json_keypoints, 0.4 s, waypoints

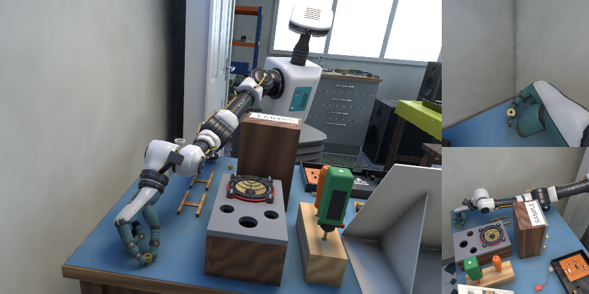R 592 -742 17, 57 14 -81, 23 -97 0, 3, tips 16 33 124, 22 58 126, 6 44 64, -10 41 57, -22 41 52. Base. Camera 1092 -833 456, -84 41 -36, 41 91 7
{"arm": {"points": [523.4, -758.2, 113.6, 589.6, -730.5, 16.7, 594.9, -752.9, 16.7], "thumb": [16.2, 33.0, 123.8], "index": [21.5, 58.2, 126.0], "middle": [6.5, 43.9, 63.8], "ring": [-9.9, 41.5, 56.7], "little": [-21.6, 40.9, 51.6]}, "base": [0.0, 0.0, 0.000]}

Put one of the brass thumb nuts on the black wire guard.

{"arm": {"points": [523.3, -758.3, 136.4, 589.9, -732.1, 39.6, 594.4, -751.6, 39.5], "thumb": [20.3, 53.1, 116.1], "index": [20.1, 36.8, 116.6], "middle": [6.5, 44.4, 63.2], "ring": [-10.5, 42.6, 56.1], "little": [-21.6, 41.9, 50.8]}, "base": [0.0, 0.1, 0.000]}
